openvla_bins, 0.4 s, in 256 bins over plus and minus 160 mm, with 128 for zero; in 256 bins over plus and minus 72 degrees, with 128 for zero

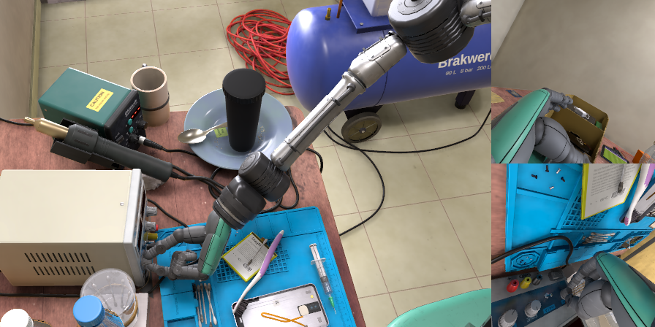R -145 153 867, -99 17 3, 17 98 12, 0, tips 12 36 124, 17 57 125, 7 45 63, -10 43 55, -22 42 51. L 295 408 514, -94 -15 31, 34 -43 84, 96, tips 15 12 123, 21 -106 124, 4 -106 125, -13 -107 122, -28 -104 102. Camera 855, 3 -59 -80

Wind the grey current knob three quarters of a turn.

128 127 127 78 157 120 0 129 134 124 130 121 123 128 128 128 128 128 128 128 128 128 128 128 128 128 128 128 255 128 128 128 128 128 128 128 128 128 128 128 128 128 128 128
